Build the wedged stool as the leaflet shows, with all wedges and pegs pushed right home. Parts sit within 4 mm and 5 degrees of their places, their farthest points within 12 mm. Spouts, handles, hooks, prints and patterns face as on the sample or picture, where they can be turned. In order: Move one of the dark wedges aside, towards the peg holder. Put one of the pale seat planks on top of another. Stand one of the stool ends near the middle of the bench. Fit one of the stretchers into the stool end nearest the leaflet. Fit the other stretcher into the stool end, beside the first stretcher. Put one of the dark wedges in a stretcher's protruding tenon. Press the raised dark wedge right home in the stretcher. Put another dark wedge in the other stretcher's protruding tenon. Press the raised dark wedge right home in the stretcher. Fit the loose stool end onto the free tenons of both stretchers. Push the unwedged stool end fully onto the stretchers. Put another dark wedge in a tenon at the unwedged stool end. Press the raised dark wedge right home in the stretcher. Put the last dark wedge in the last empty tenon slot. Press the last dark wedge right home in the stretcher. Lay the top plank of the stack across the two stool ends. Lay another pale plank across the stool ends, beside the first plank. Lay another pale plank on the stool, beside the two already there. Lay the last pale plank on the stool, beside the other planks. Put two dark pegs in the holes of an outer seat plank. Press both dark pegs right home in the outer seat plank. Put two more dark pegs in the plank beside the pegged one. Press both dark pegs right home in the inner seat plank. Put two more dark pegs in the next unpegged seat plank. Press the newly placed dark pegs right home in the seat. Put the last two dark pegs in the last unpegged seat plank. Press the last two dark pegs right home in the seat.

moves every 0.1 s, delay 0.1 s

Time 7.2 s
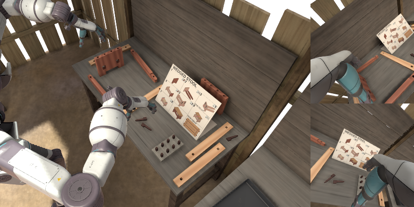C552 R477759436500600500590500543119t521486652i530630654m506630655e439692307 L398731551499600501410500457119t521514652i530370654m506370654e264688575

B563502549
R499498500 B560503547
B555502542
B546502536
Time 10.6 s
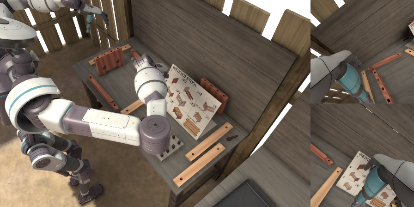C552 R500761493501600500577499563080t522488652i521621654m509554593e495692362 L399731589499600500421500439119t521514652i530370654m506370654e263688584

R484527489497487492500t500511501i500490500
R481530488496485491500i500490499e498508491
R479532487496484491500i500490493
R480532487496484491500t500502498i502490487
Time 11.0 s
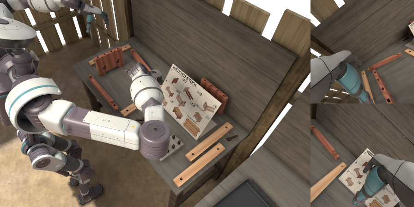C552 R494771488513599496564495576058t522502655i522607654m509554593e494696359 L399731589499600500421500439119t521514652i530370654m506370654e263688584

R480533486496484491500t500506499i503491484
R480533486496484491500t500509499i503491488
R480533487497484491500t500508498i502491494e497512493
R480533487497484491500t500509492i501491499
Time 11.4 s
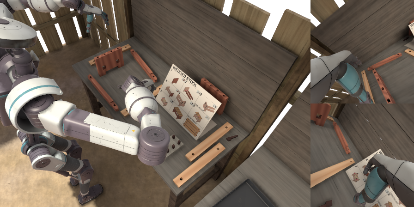C552 R486785483528596495543492590045t522508653i525592637m509554593e493702355 L399731589499600500421500439119t521514652i530370654m506370654e263688584

R480532486496484491500t502511484i500495500
R480532486496484491500t502511483i500495500
R480533486496484491500t501510489e496513496
R480533486496484491500t500510495e497513497
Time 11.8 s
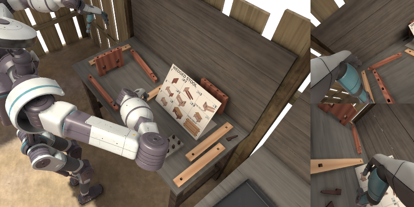C552 R478799477542591498519493598026t524522638i525583635m509554593e491708353 L399731589499600500421500439119t521514652i530370654m506370654e263689585

R481532487497485491500t500509499i500499500e497514497
R482534487497486492500e497516498
R486528490497488493500
R489524492498491495500t500502500
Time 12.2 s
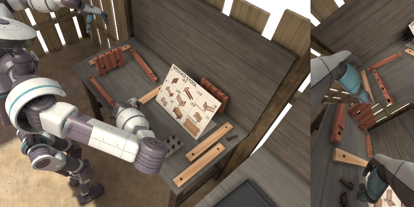C552 R471812471554584504496497600014t524533634i526581635m509554593e490714352 L399731589499600500421500439119t521514652i530370654m506370654e263689585

R494517495499495498500
R498511498t500498500i500499500
Rt501502498i501495498m500500498
R500501500500500500500t501500500i500499500m499500500
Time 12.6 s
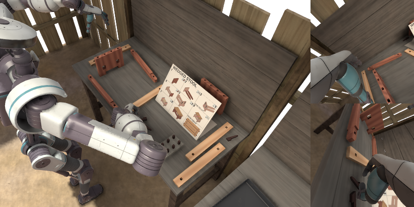C552 R468820469557582507487500599013t524535634i526581635m509554593e489718352 L399731589499600500421500439119t521514652i530370654m506370654e263688584

R500500500t500501500i500501500m500500501
Rm500500501
hold
R500502500
R501506500
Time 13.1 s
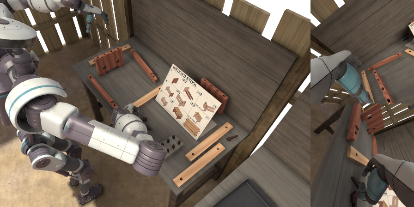C552 R468821469557582507487500599011t524536633i526580635m509554593e489719352 L399731589499600500421500439119t521514652i530370654m506370654e263688584

R501511500
R501515500e501506507
R501518500e500508508
R502517501
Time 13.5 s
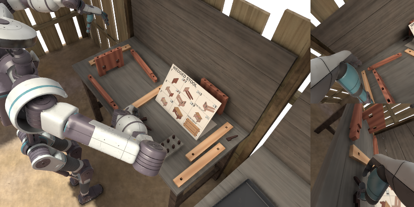C552 R468825469557582507487500599011t524536633i526580635m509554593e489721353 L399731589499600500421500439119t521514652i530370654m506370654e263688585

R501513500
R500509500500501499500
Ri500501501
R500504499499500500500t500504500i500498501
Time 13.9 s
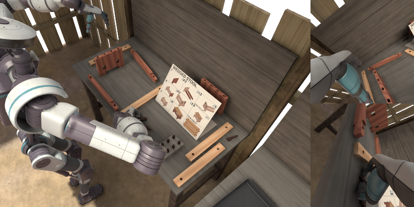C552 R469830470558581507488500599011t524536633i526580634m509554593e489724355 L399730588499600500421500439119t521514652i530370654m506370654e263688584

Rt500505500i500497501
hold
Ri500497501
Rt500502500i500497501
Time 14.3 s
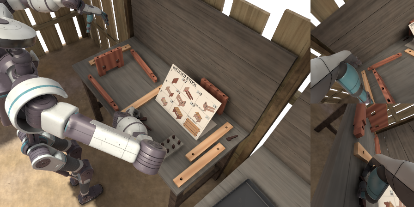C552 R469830470558581507488500599006t524540633i526578634m509554593e489724355 L399731589499600500421500439119t521514652i530370654m506370654e263688584

Ri500496501
Rt500503500
Rt501503500
Rt501503500i501496500
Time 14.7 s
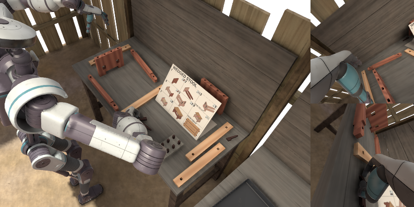C552 R468830470558581507488500599003t524542633i526577635m509554593e489724355 L399731589499600500421500439119t521514652i530370654m506370654e263688584

Rt500503500i500496500
Rt500503500i501496501
Rt500503500i501496501
Rt500503500i500496501
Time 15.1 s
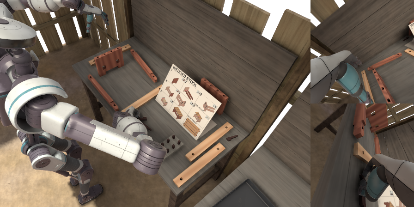C552 R468830470558581507488500599000t524546633i527576635m509554593e489724355 L399731589499600500421500439119t521514652i530370654m506370654e263688584

Rt500499499i500499499
Rt501502498i501497499m500500497
Rt501504497i501494498m500499496
Rt501505497i501494498m500500496
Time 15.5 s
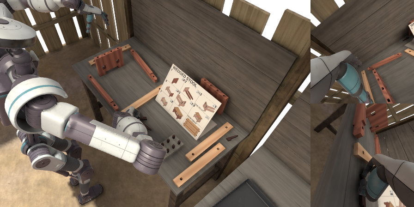C552 R468830470558581507488500599000t524546633i527575634m509554592e489724355 L399731589499600500421500439119t521514652i530370654m506370654e263688584

Rm500500496
Rm500500496
Rm500500496
Rm500500496
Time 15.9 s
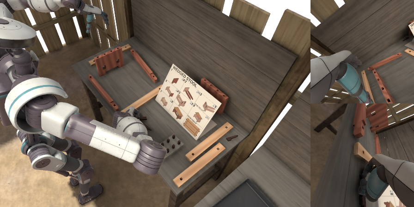C552 R468830470558581507488500599000t524547632i527574634m509554586e489724355 L399731589499600500421500439119t521514652i530370654m506370654e263688584

R500503498m500500496
R500500498
R502497498m500501497
R507492498
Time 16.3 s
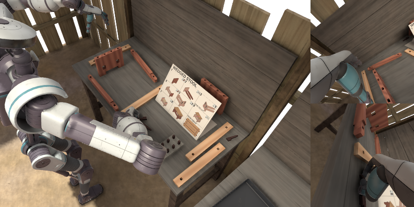C552 R468830470557582507488500599000t524547632i527574634m509554582e489724355 L399731589499600500421500439119t521514652i530370654m506370654e263688584

R515488498t500503499i500497500m500501498
R524488496t500501500i500499500e500482488
R534489495m500500501e499480486
R543492494t500502500e498480484
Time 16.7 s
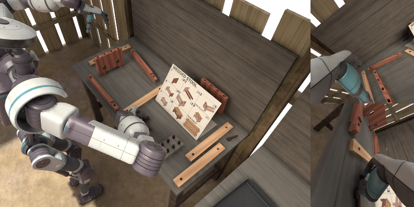C552 R475826469558581507488500599000t524547632i527574635m509555579e489719351 L399730589499600500421500439119t521514652i530370654m506370654e263688584

R549494494i500498500m500500502e497482485
R551495493e497483487
R548496494i500498499e498486491
R543500494t501502499i501497499e499490494
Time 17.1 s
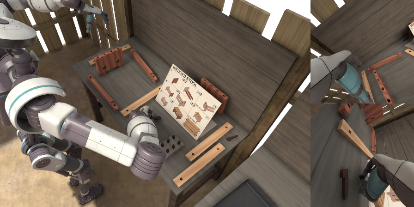C552 R494822466558581507488500599000t524547633i527574635m509555581e488711345 L399730589499600500421500439119t521514652i530370654m506370654e263688584

R534504495
R524505497500499500500t501503499i501497499m500500499
R514506498t500502499i500498499
R506506499500500500500
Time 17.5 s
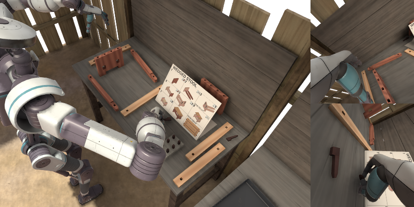C552 R510823464557582507487500599000t524547633i527573635m509555581e488709344 L399731589499600500421500439119t521514652i530370654m506370654e263688584

R501505500m500500501
R500503500
R500501500
hold
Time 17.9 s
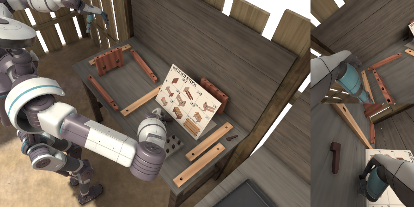C552 R511825464557582507487500599000t524547633i527573635m509555581e488710344 L399731589499600500421500439119t521514652i530370654m506370654e263688584

hold
R500501500
R500503499500499501500
R500505499500498501500
R500507498501497502500
R500509498501496502500
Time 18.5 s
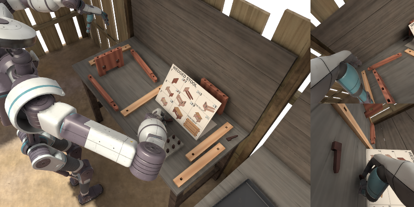C552 R511826464557582508486500599000t524547633i527573635m509555581e488710344 L399731589499600500421500439119t521514652i530370654m506370654e263688584

R500509498501496502500
R500506499501497502500
R501503499
R500502500t500501500i500499500
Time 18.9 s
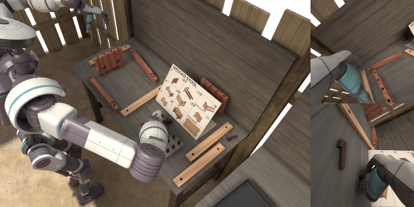C552 R511830463554584512481498598000t524547633i527573635m509555581e487711343 L399731589499600500421500439119t521514652i530370654m506370654e263688584

Rt500499500i500501500
hold
Rt500499500i500502500
Rt500499500
Rt500497500i499504501
